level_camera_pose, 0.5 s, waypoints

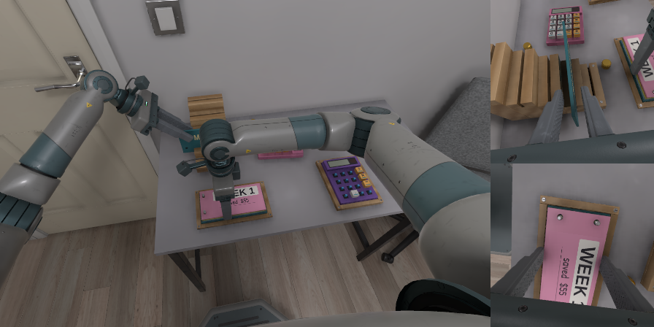R -58 624 337, 0 100 0, -17 0 99, 91. L -179 535 525, 67 73 12, 18 0 -98, 30. Base. Head -10 53. Camera 658, 0 80 60, 100 0 0
R485656334500600500483500599091 L455634381567573512518500402030 B500500500 E500500

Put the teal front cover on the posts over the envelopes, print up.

R485656334500600500483500599120 L455633381567573512518500402000
